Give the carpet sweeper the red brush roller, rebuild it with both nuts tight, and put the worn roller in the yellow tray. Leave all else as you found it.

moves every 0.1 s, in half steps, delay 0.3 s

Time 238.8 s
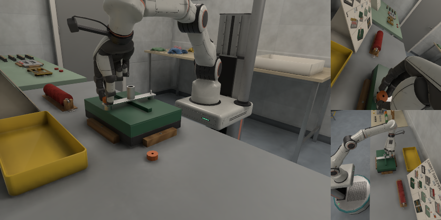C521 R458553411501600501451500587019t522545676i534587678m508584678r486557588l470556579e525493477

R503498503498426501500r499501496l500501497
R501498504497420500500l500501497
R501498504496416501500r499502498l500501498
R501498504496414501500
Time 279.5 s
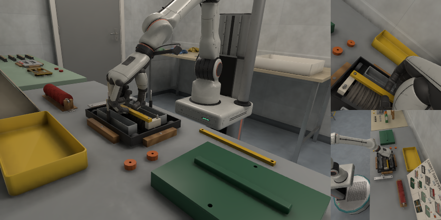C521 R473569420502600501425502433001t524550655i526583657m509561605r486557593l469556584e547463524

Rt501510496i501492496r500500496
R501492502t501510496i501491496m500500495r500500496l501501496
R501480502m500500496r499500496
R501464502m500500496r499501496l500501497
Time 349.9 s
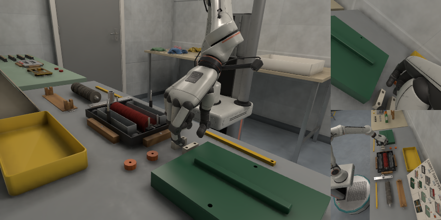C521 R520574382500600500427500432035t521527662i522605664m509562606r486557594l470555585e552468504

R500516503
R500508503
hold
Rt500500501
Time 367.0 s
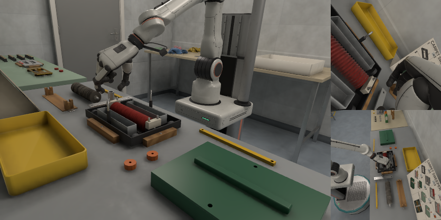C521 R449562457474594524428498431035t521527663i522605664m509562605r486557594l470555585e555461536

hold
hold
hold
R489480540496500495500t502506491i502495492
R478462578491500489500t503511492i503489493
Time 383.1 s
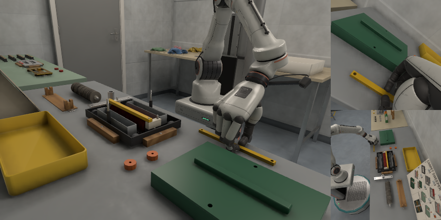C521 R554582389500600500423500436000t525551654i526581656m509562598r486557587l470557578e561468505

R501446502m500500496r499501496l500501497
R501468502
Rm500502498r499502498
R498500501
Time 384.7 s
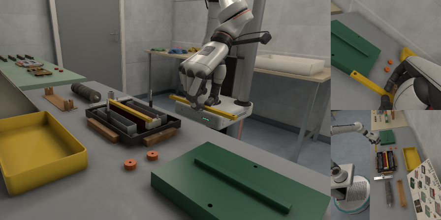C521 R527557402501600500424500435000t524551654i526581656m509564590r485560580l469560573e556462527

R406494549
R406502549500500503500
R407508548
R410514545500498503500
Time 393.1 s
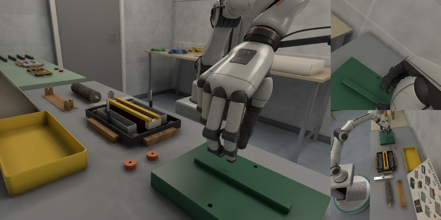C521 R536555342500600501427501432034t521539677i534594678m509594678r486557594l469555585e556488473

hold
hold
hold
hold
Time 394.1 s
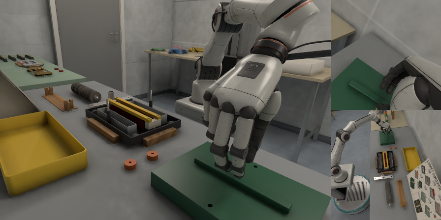C521 R538559339501600500427500432034t521539677i534594678m509594678r486557594l469555585e557492470

hold
R496514501500498500500
R494528499
R496534501
R500528503
R501524504
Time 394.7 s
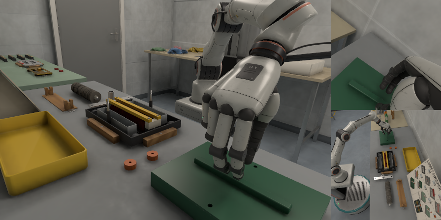C521 R537561339501600500428501431034t521539677i534594678m509594678r486557594l469555585e556492469

R500516503
R500506503
R500502503
hold
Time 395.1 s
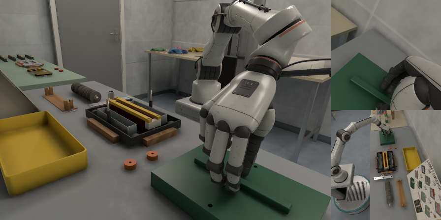C521 R537568339501600500428501431034t521539677i534594678m509594678r486557594l469555585e556493469

hold
Rt500506500i500495500m500495500
hold
Rt500507500i500495500m500494500
Rt500506500i500495500m500494500
Rt500506500i500495500m500494500
Rt500507500i500495500m500494500
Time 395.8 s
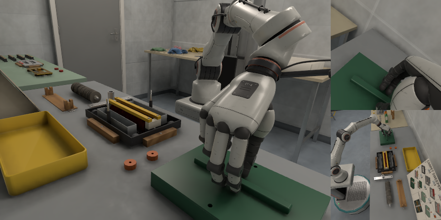C521 R537568339501600500428501431027t521541677i534590678m509590678r486557594l469555585e556493469

Rt500507499i500495500m500499499
R500504503t500503499i500499500m500498499
Rt501514496i499495498m499493497r500500498l501500498
Rt502525492i498489496m499487495r500500496l501501496
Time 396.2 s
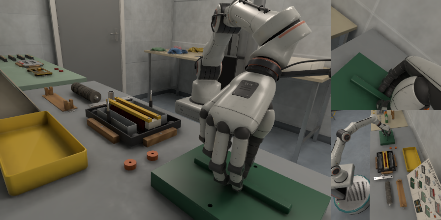C521 R537567339501600500428501431016t521547678i534584678m509584679r486557594l469555585e556493469

Rt503533487i497485494m499484492r500500496
Rr500500496l501501496
R500496503i497485495m498483493r500500496l501501496
R500486503r500501496
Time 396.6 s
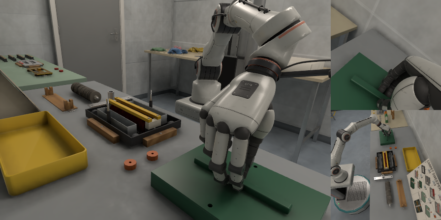C521 R537568339501600500428501431012t521549677i534583678m509583678r486557591l470556582e556493469

R500468503i498485494r500501496l500501497
R500446503
R500436503m500484492r500501496l500501497
R501436502
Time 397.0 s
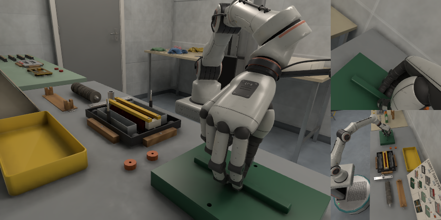C521 R537566339501600500428501431012t521549677i533583678m508582678r486558586l470558577e556493469

R500452503r499501497l500501497
R501476504500498500500
Rr499502498
hold
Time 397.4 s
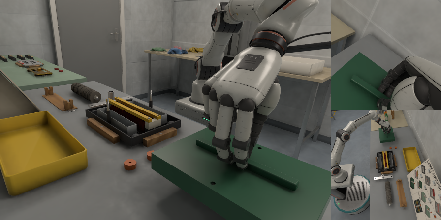C521 R537554339501600500428500431012t521549677i534582678m509582678r486559582l469559574e556492469

hold
R474482537
R447468575
R435458590
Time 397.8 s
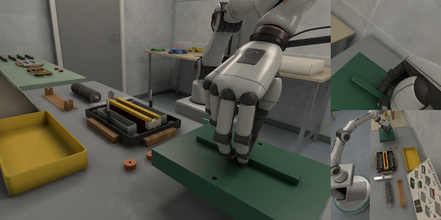C521 R537553339501600500428500430012t521549677i534582678m510582678r485560580l469559573e556492470

R438464588500502500500
R441468585
R439466587
R438464588
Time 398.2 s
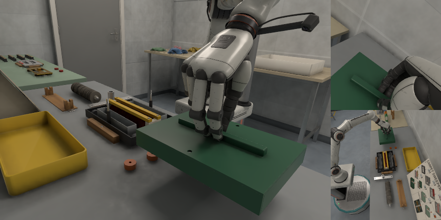C521 R526548353500600499428500430012t521549677i534582678m510582678r485560580l469559573e553480482

R439466587
R438464588
R441464585
R439466587
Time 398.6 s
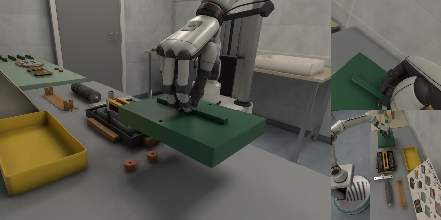C521 R513541372500600499428500431012t521549677i534582678m510582678r485560580l469559573e550470499

R438468585503502500500
R438474588
R438480588
R436488589503500500500
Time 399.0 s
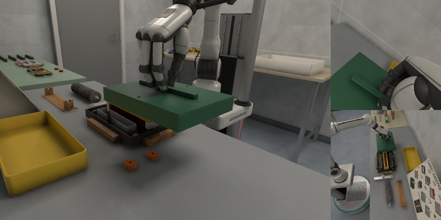C521 R499535390500600499428500431012t521549677i534582678m510582678r485560580l469559573e550464515

R438494588
R438502588
R439510584
R456534563
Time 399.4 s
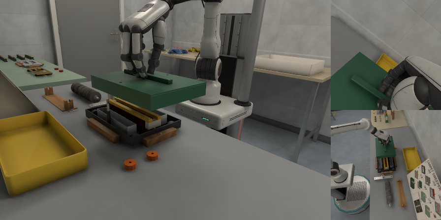C521 R485532409501600500428500431012t521549677i534582678m510582678r485560580l469559573e552462527

R473558540
R488562517
R497548505
R501522502
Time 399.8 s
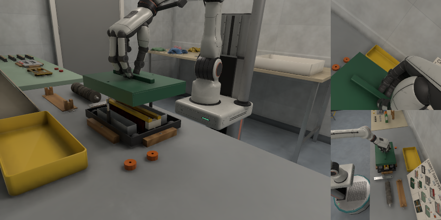C521 R473540425501600500428501431012t521549677i534582678m510582678r485560580l469559573e554461534

R501504502
hold
hold
hold
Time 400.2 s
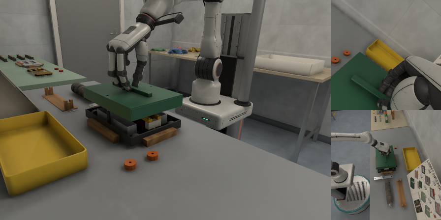C521 R473547425501600500427501431012t521549677i534582678m510582678r485560580l469559573e554461533

hold
R503498503
hold
R501496502
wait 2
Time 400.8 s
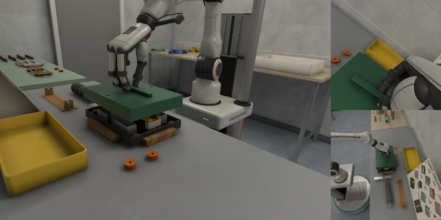C521 R473547426501600501427501431012t521549677i534582678m510582678r485560580l469559573e554461534

R501504502501500502500
R501512502
R501516502500500503500
R500514503
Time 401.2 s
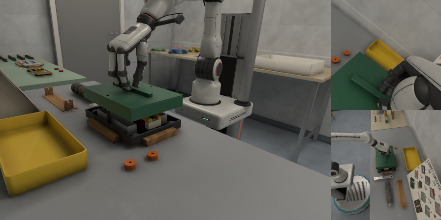C521 R473547425500600501427501431012t521549677i534582678m510582678r485560580l469559573e554461534

R501508504500500500500
hold
hold
R501510502
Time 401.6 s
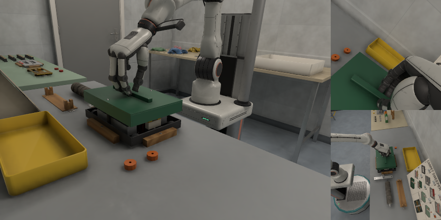C521 R473551426499600501427500431012t521549677i534582678m510582678r485560580l469559573e553461533

R501524502
R501528502
R500522503
R500514503
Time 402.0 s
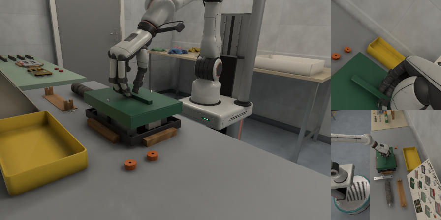C521 R473554426499600501427500431012t521549677i534582678m510582678r485560580l469559573e553462532

R500508500
R501502502
hold
hold
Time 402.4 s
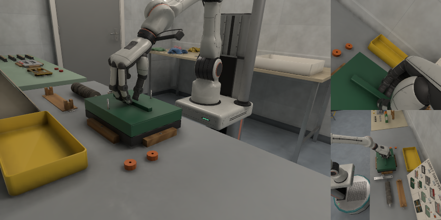C521 R473558426499600501427500431012t521549677i534582678m510582678r485560580l469559573e552462531

R500502503t503524492i497489496m499487494
Rt501508498i499496499m499496498
Rt500499500i500501500m500501500
Rt500499500i501501500m500501500
Rt500499500i500502500m500502500
R501502502t500498500i500502500m500502500
Rt500494500i500505500m500507500r500499502l500499502
Rt500488500i500511500m500511500r500498506l500500504
Rt500485499i500510500m500510499r500499505l500499505
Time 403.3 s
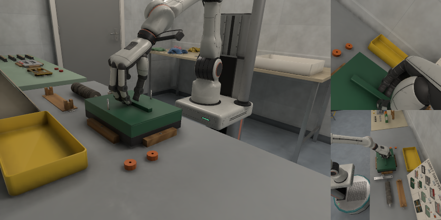C521 R473558425499600501427500431016t522547677i534585678m510585679r485560580l469559573e552462531

Rt500486499r500498509
Rt500491500l502496505
Rt500500501i500502500m499501500r500499506l502497505
R498494504t500505501i500503500l501498504
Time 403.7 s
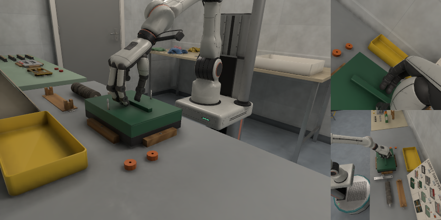C521 R473559425499600501427500431036t521538676i534595678m510595678r485559585l468559577e552462531

R491470515t500503500i500501500m500499500r500500502l500500503
R481446531t501509499i499496500m500495499r500501498l500501500
R467446558t501515497i499492499m500492498r500500496l501501497
R454464579499500498500t500502500i499500500m500501500r500500501l501500501
